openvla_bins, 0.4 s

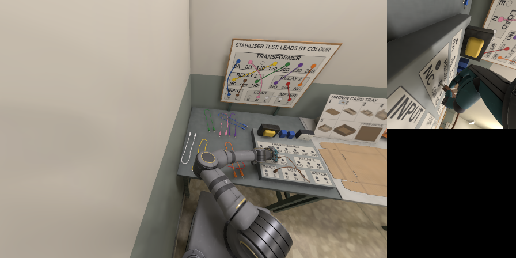R 502 170 769, 77 59 25, 35 -72 60, 2, tips 14 27 91, 15 47 92, 5 37 53. Base. Camera 765, 0 -64 -77

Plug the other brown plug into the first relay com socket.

122 128 129 128 128 128 0 128 128 128 128 128 128 128 128 128 128 128 128
